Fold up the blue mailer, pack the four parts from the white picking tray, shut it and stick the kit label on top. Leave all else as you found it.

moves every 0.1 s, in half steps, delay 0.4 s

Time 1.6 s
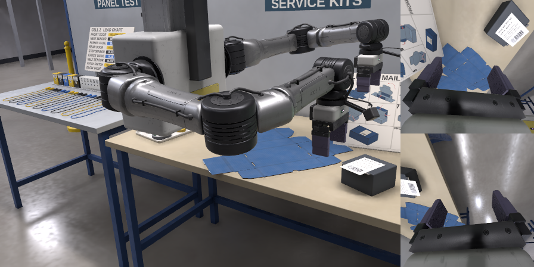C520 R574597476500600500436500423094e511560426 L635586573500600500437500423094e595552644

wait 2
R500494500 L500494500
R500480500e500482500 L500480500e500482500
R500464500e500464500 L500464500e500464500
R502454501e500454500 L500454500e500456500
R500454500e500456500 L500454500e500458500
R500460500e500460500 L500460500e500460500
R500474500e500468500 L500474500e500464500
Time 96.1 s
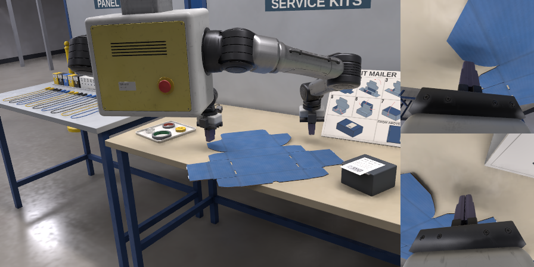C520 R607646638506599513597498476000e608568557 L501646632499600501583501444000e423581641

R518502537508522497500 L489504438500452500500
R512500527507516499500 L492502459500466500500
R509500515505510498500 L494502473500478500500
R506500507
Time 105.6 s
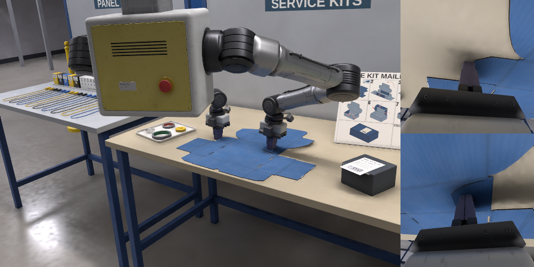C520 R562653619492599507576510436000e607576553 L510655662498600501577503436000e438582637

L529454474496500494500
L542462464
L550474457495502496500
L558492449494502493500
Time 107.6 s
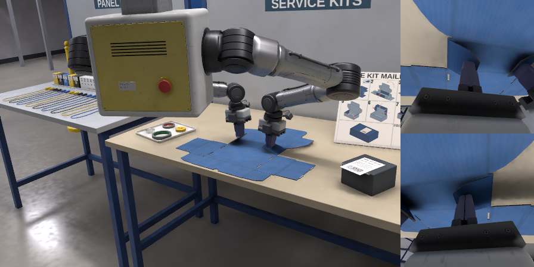C520 R561650619492599506576510436000e607575553 L533645643508599494576490436000e452580632

R504472502 L435466552507500510500
R505468498 L412478544507496510500
R510464492499500497500 L402488524505492509500
R526466477497500497500 L399494500504488506500
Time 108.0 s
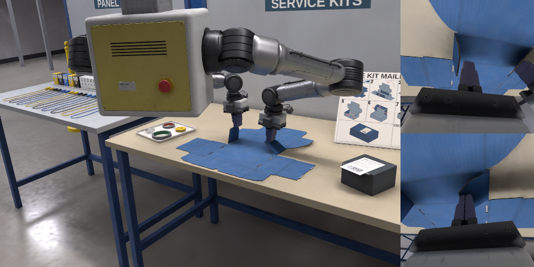C520 R561643619492599506576510436000e608571552 L530635645507600495577492436000e448576635

R539470467494500495500 L399498485501486503500e401494521
R548476458493498492500 L399500476499484502500
R539482456493494490500 L397498475499484502500
R501488468494486493500 L395500475499484502500
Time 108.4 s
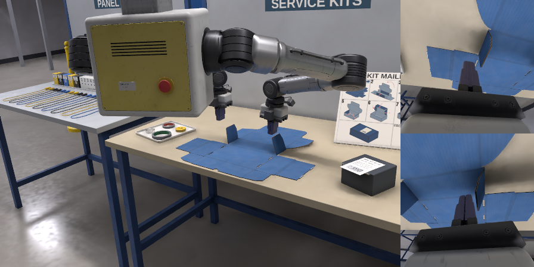C520 R563636618493600506576509436000e610568551 L511630653500600500580500439000e433571643

R458492486495478496500 L397500475500484500500
R432496500497474497500 L395498479500484500500
R426496504499474497500 L396498477499484502500e400490483
R426496504498476499500 L397500475499484502500e402488478
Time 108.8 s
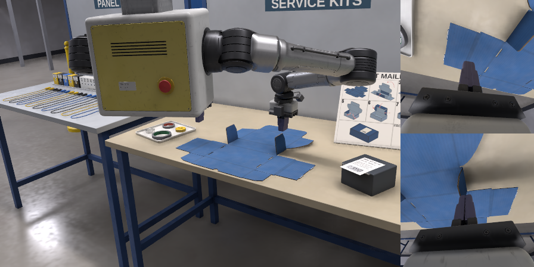C520 R572631609499600501579502438000e614562542 L489629648499600501586501449000e411570646

R428496505500476500500 L399500476499484502500e401490471
R430496506500476500500 L399498476499484502500e404488465
R436496506500478500500e477510551 L404496479499484502500e408484461
R452498505498484499500 L424498483500488500500e428486465
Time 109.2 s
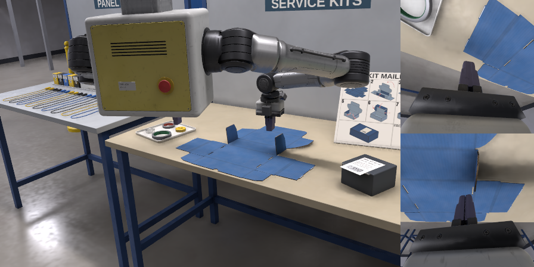C520 R557629608501600500589499455000e612565549 L466629643499600501592501460000e388569643

R471500502498490499500 L448500488500492500500
R488500501500494500500 L475502493
R497498501
hold
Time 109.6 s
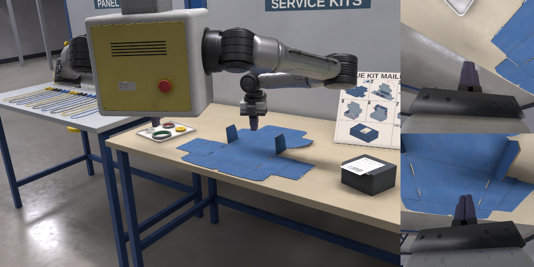C520 R543628610501600500595499470000e607568560 L444628638498600501596502471000e367567636

hold
B500500499
B497501491
B493503477
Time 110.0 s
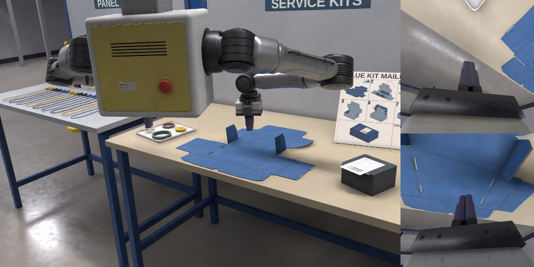C520 R540628610502600499597498474000e605569563 L440628637499600501596502473000e360565632

B488506461
B483508448
L499500497 B479508438
B477507432
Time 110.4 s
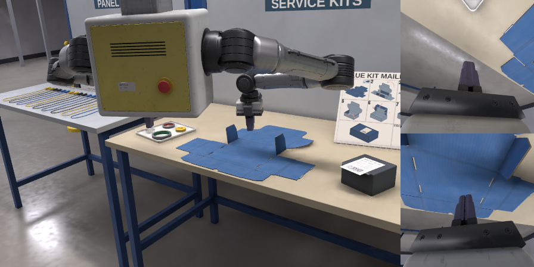C520 R541628608502600500596498472000e605569562 L441628637498600501596502471000e361565633

B477506431
B478505434
B480504441
B484502452
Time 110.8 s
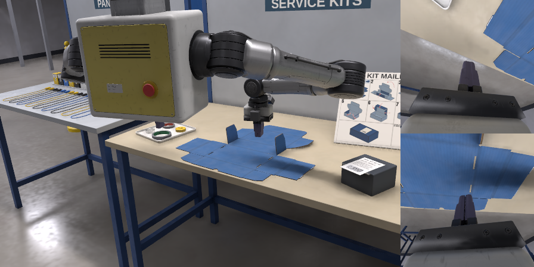C520 R547628588501600499590498456000e603569535 L453628633499600501590502456000e373565642

B488500466
B494500481
hold
R498500504
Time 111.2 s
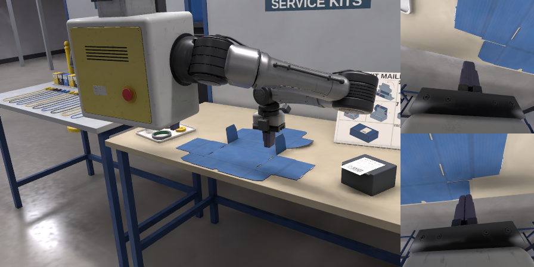C520 R551628562501600499580498440000e596569498 L468628624499600501580502440000e391565649

hold
hold
hold
hold
